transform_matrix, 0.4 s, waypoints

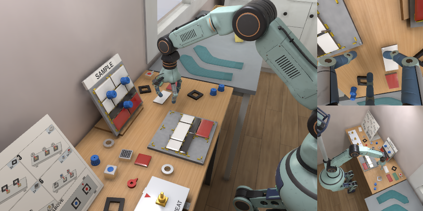R 535 -157 66, -3 -2 -100, 64 -77 0, 70, tips 0 -43 145, 37 22 146, -38 21 145. Base. Camera 213 735 732, 31 -73 -61, -92 -39 -1
matrix: 0.768 0.639 -0.031 0.535 0.639 -0.769 -0.021 -0.157 -0.037 -0.003 -0.999 0.066; gripper: 0.070; thumb: 0.000 -0.043 0.145; index: 0.037 0.022 0.146; middle: -0.038 0.021 0.145
base: 0.000 0.000 0.000

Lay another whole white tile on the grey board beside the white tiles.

matrix: 0.997 0.082 -0.014 0.583 0.082 -0.997 0.009 -0.176 -0.014 -0.010 -1.000 0.066; thumb: 0.000 -0.043 0.146; index: 0.038 0.022 0.146; middle: -0.038 0.022 0.146
